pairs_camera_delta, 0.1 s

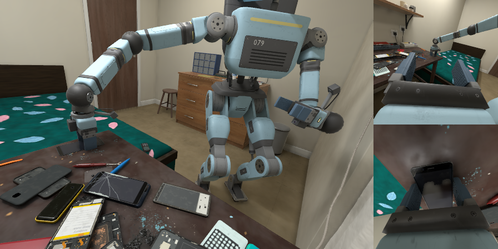R -371 63 626, -10 91 39, 70 35 -63, 70. L 332 -60 555, -94 -31 -17, -3 -39 92, 81. Camera 351, 10 -92 -39

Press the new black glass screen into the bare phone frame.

R: position x=+0 y=+0 z=+0 rotation rx=+0.0 ry=+0.1 rz=+0.0 grip=-10 | L: position x=+0 y=+0 z=+0
